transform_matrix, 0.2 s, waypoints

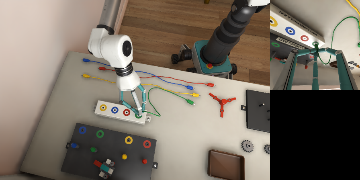R 502 -631 850, 48 17 -86, 12 96 26, 4, tips 0 0 198, 7 16 198, -6 6 201. Base. Camera 690 -656 1556, -38 3 -93, 11 99 -1
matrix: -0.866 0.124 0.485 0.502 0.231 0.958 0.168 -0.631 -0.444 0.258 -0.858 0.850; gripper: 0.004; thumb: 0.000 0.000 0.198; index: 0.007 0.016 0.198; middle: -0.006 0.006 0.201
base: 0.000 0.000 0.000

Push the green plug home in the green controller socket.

matrix: -0.874 0.126 0.469 0.503 0.226 0.960 0.164 -0.636 -0.430 0.250 -0.868 0.834; gripper: 0.000; thumb: 0.000 0.006 0.196; index: 0.003 0.002 0.196; middle: 0.006 -0.004 0.195
